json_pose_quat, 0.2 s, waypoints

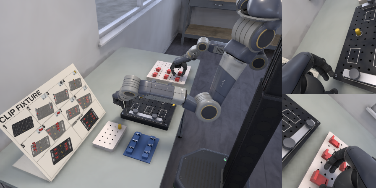R 363 -177 44, -1 0 -100, 100 -1 -1, 31, tips 15 24 124, 24 70 125, 6 70 125, -10 40 66, -21 39 59. L 521 274 69, 0 -2 -100, -70 71 -1, 24, tips 15 -27 124, 23 -66 125, 6 -66 125, -10 -40 66, -21 -39 60. Base. Camera 196 962 709, 28 -76 -59, -94 -35 1
{"right": {"position": [0.363, -0.177, 0.044], "rotation": [0.002, -0.709, -0.705, 0.002], "gripper": 0.031, "thumb": [0.015, 0.024, 0.124], "index": [0.024, 0.070, 0.125], "middle": [0.006, 0.070, 0.125], "ring": [-0.010, 0.040, 0.066], "little": [-0.021, 0.039, 0.059]}, "left": {"position": [0.521, 0.274, 0.069], "rotation": [0.002, 0.380, -0.925, 0.008], "gripper": 0.024, "thumb": [0.015, -0.027, 0.124], "index": [0.023, -0.066, 0.125], "middle": [0.006, -0.066, 0.125], "ring": [-0.010, -0.040, 0.066], "little": [-0.021, -0.039, 0.060]}, "base": [0.000, 0.000, 0.000]}

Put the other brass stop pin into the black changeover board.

{"right": {"position": [0.363, -0.177, 0.043], "ring": [-0.010, 0.041, 0.066], "little": [-0.022, 0.039, 0.060]}, "left": {"position": [0.523, 0.320, 0.065], "rotation": [0.002, 0.380, -0.925, 0.004]}}
